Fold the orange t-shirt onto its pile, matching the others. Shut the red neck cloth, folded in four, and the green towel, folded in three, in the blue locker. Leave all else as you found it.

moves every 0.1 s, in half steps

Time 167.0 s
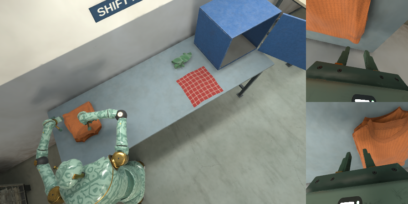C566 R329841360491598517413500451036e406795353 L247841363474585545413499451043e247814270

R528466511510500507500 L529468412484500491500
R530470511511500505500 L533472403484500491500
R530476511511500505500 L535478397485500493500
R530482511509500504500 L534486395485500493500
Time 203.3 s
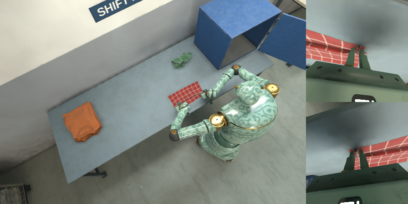C566 R579882431477587543412500452015e645820455 L520883401477588542412500452014e507808315

R495504498498498499495 L504504502498498499496
R495506498 L505504502
R496504498500500500497 L505506502500500500497
R497504497 L506504501
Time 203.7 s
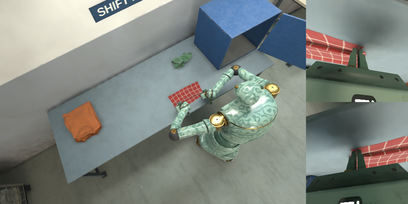C566 R578882431477588542413500451005e645820455 L520883402476588542412500452006e506809316

R495504496500500500495 L506504501499500497495
R495504498 L505506502
R496506498
hold
R500504500 L503504499
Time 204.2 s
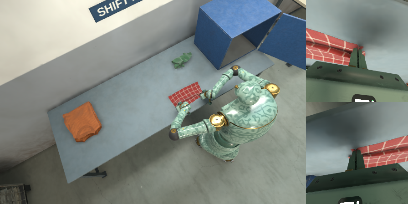C566 R577882430477587543413500451002e644820454 L521883402477588542412500452002e506809317

hold
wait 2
R498494504498500499500 L499494502
R497482507 L498482505
R495462511498500499500 L495462511
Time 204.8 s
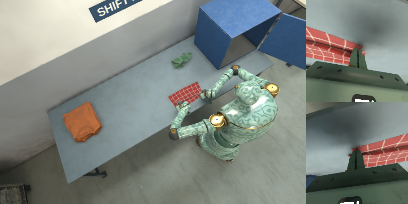C566 R577881431477588542413500451002e644819454 L521881402477588542412500452002e506808317

R493446515498500499500 L496444514498500499500
R491436516496500498500 L494434513
R491432516 L493430515496500498500
R493430515498500499500 L494428513
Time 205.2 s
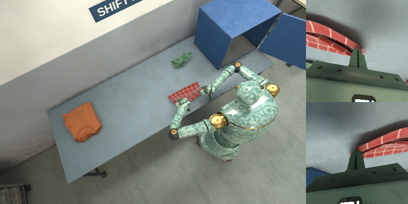C566 R575868434478589540413500451002e644811456 L520868405478589540412500452002e506805317

R494428513496500498500 L498428510496500498500
R496428509 L498428505
R498430505499502497500e500456500 L498428504498500499500
R499430502499502497500 L499428502498500499500
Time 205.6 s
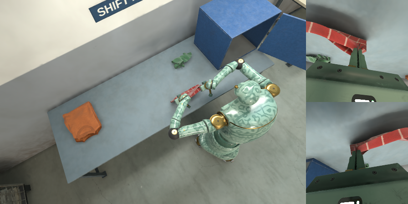C566 R574853436479590538413500452002e645800457 L519852407479590539412500452002e506802317

R500428500498500499500 L502428501
R500426500498500499500 L503428499498500499500
R500426500 L503426497
R501426498 L504426495498500499500
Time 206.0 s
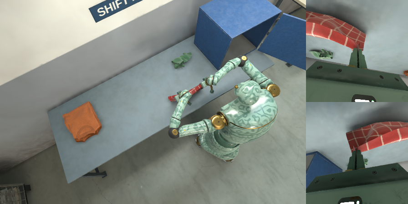C566 R574839436480591537412500452002e646789456 L519839407479590538412500452002e506798318

R502426496498500499500e504454491 L504426495
R503426497e503454488 L504426495498500499500e501472513
R503428497e504454486 L502428495e504468511
R502428496 L505428494498500499500
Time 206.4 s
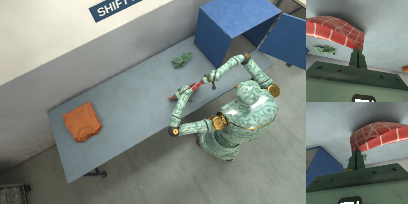C566 R574821436480591536412500452002e647779454 L520821406480591537413500452002e506793321

R502430495 L506430492
R502430495498500499500 L507432490498500499500
R507434490e503458479 L508434486
R511436481e505458478 L512436479
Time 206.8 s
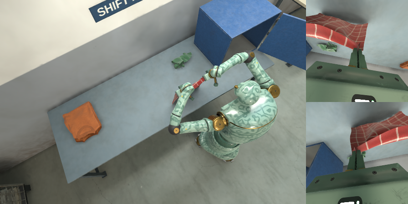C566 R575808435480592535412500452002e648769450 L521808404480591536413500452002e507787323

R515438472e509454475 L515438472
R519442467e511450472 L518442464
R520448465e510456474 L520448465
R518460471e507468479 L517462472
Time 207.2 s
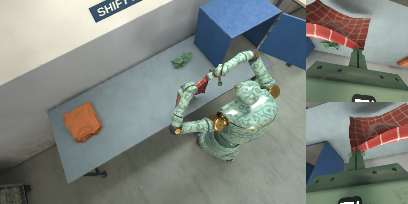C566 R579794428480591535412500452002e651759445 L525794397480591536413500451002e508781321

R511474481 L513476482498502499500
R504488491 L506488492
R502496496
hold
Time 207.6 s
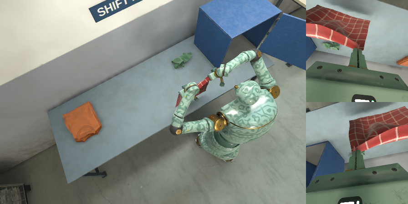C566 R580791425480592535412500452002e651756443 L526791395481591536412500452002e509780321

hold
hold
hold
hold
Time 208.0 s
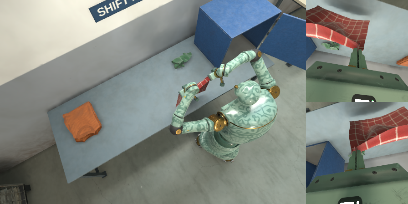C566 R580791425480592535412500452002e651756443 L526791395481591536412500452002e509780321

hold
hold
hold
hold
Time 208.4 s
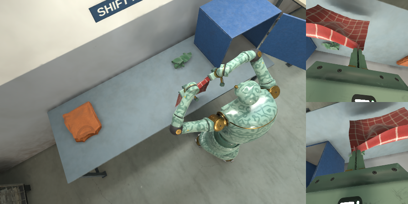C566 R580791425480592535412500452002e652756443 L526791395481591536412500452002e509780321

hold
hold
hold
hold
hold
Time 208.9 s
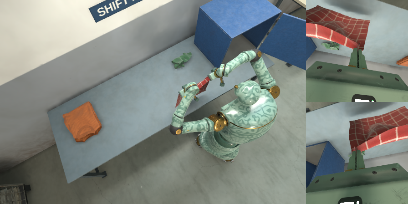C566 R580791425480592535412500452002e652756443 L526791395481591536412500452002e509780321

R502508501 L501508498
R502518501 L499518497
R502530501 L498530499
R504540502501500498500 L496540500
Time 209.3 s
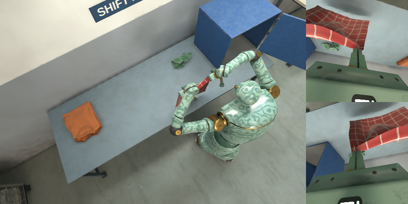C566 R580794425480591535412500452002e651758444 L526794394481591536412500452002e508782320

R503546503 L495546502499498502500
R502548505e494530519 L497548503
R499548506e492538523 L496546505502500501500
R499546506e492534518 L495544506
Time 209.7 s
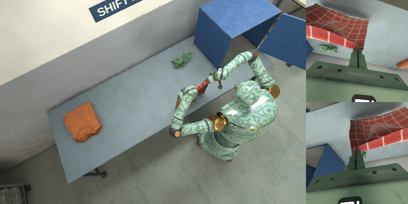C566 R580805426481592535412500452002e650764448 L525805395480591536413499452002e507788317

R497542507502498501500 L494542508
R494540513 L492542512
R490538522500500500500 L488538521
R485538528 L484536530500498500500
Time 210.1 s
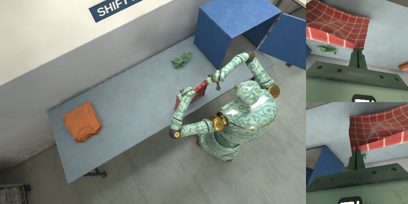C566 R579814429481591536413501451002e649770451 L523814398480591536412500452002e507791317

R483536532 L482536531
R483536532 L482536529502500501500
R484536530501500503500 L484534530
R485536528503500503500e494542513 L484534530504500502500
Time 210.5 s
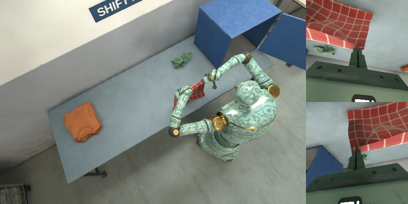C566 R575822436481591536413501451002e648778454 L519822405480591536413500451002e506793320

R485536528e491542509 L484534530
R485536528e492540507 L483534528
R485536528502500501500e496542509 L483536528502500501500
R485536528 L484536530504500502500
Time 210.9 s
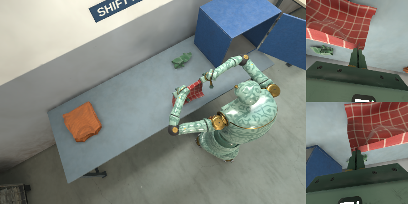C566 R572830443480591537413501452002e646788456 L515830411479591537413500451002e505795323

R484534530504500502500 L484534530
R484534530 L485534528
R485536528 L485536528502500501500
R485536528501500503500 L484536530504500502500
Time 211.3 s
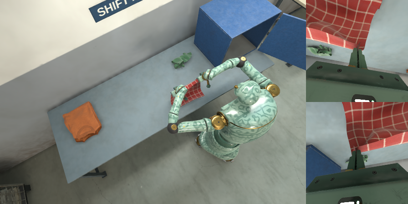C566 R568838449480590538413501452002e645795457 L512838418479590538413500451002e504797327

R485536528503500503500 L482536529
R485536528 L483534528503500503500
R485536528504500502500 L485536528503500503500e499502522
R483536528504500502500 L484536530504498502500e499504522
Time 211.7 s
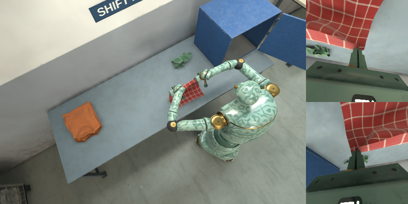C566 R565845455479589539412500452002e645802457 L508845423478589539412499452002e504799332

R485536528504500502500 L484534530504500502500
R485536528 L483536528504500502500
R485534528503500503500 L486534527
R487530525 L487530523
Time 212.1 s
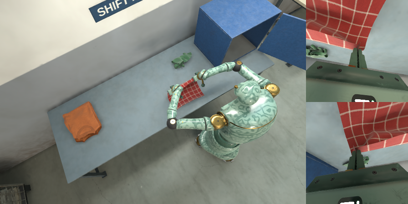C566 R561854462478588541412501452002e644809456 L504854430477588541413500451002e504801336

R490522517 L490522517502500501500
R493514510 L493514510
R498506505502500501500 L498506504502500501500
hold
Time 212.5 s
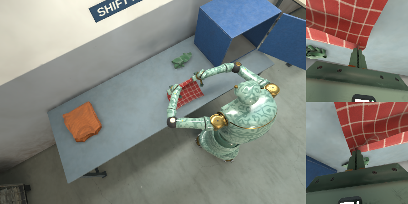C566 R559858465477588542413501452002e643811456 L503858433477588542413500451002e504803339

hold
L500498500
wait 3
R503498499
L503498499
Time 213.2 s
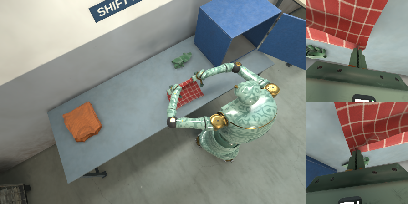C566 R560858465477588542412501452002e643811456 L503858433476588542413500451002e504803339

R504498500 L506498501 B501502500
R509498500 L508498501 B501503500
R509500500 L508500501 B501504500
R513500501 L513498501 B502506500
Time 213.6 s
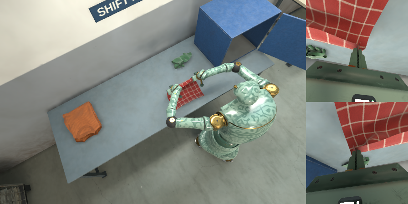C566 R560858465477588542412500452002e643811456 L503858434476588542413500451002e503803339

R514500502 L515498500 B502507500
R516500503 L514500502 B502507500
R519498502 L517500501 B503508500
R521498503 L521498503 B503509500
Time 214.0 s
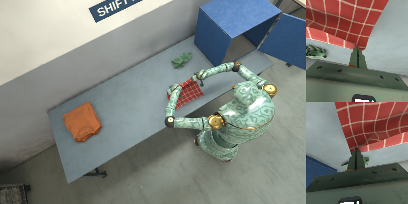C566 R560858465477588542412500452002e643811458 L503858433476587542413500451002e499803340

R521500503 L521500503 B503510500
R525500503 L525498503 B504512500
R527498503 L527498503 B504512500
R526500505 L526500505 B504512501
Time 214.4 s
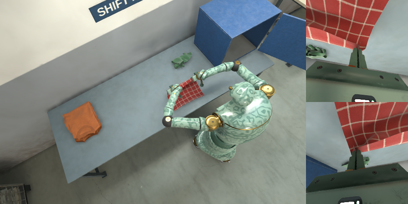C566 R560858465477588542413500452002e643811460 L503858433476588542413500451002e495803341

R529498504 L529498504 B504514501
R529498504 L529498504 B505514500
R531498505 L529500504 B505515500
R532500506 L532500506 B505515500
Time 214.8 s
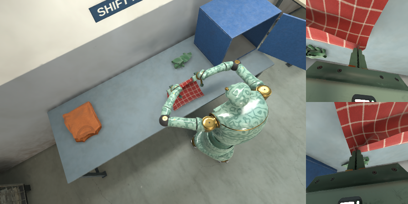C566 R559858465477588542413500451002e642811461 L503858433476587542413500451002e489802343

R533500504 L533498504 B505515500
R533500504 L533498504 B505516500
R535500505 L532500506 B505517500
R535500505 L534500507 B505516500
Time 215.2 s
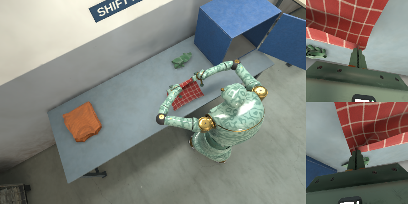C566 R560858465477588542413500451002e642811462 L503858433476587542413500451002e483802346

R534498507 L535498505 B505516500
R534498507 L537498506e506490525 B506517500
R533498504 L533500504 B506517500
R533500504 L532500506 B505516501
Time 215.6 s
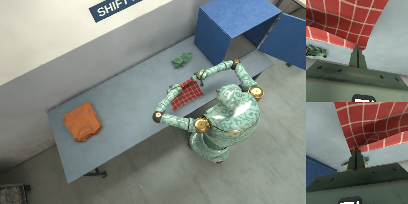C566 R559858465477588542413500451002e641811463 L502858434476587542413500451002e476801350

R535500505 L535498505 B505516501
R535498505 L535498505 B505516500
R532498506 L532500506 B505516500
R531500505 L531500505 B505515500
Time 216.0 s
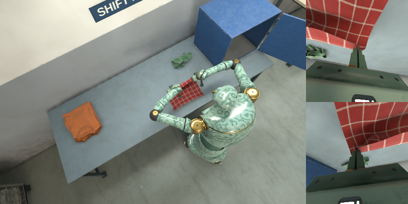C566 R559858464477588542413500451002e641811463 L502858433476587542413500451002e471800353

R531500505 L531498503500502500500 B505514500
R531500503 L529498504 B505514500
R529498504 L529498504 B504514500
R525498503 L527500503 B504513500
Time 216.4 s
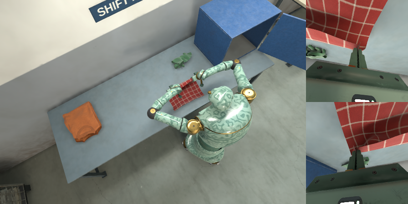C566 R559858465477588542413500451002e642811463 L502858434476587542412500452002e466800357

R525498503 L527498503 B504512500
R524500504 L524498504 B504511500
R523500504 L523500504 B503511500
R521498503 L519500502 B503510501
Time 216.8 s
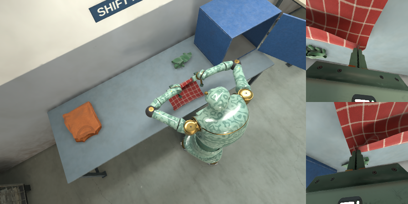C566 R559858465477588542413500451002e642811462 L502858434476587543412500452002e463799360

R517498501 L517498501 B503509501
R516500503500502500500 L517498501 B503507500
R514500502 L514498502 B502506500
R513498499 L513498501 B502506500
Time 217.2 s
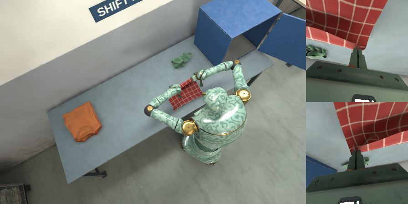C566 R559858465477588542412500452002e641811461 L502858433476587542412500452002e461799362

R510498498 L509498500 B501505500
R506498501 L506500501 B501503500
R506500501 B501502500
L504498500
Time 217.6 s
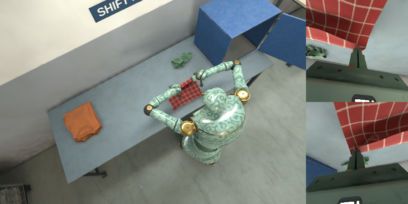C566 R559858464477588542412500452002e641811461 L502858433476587543412500452002e460798363

hold
hold
hold
hold
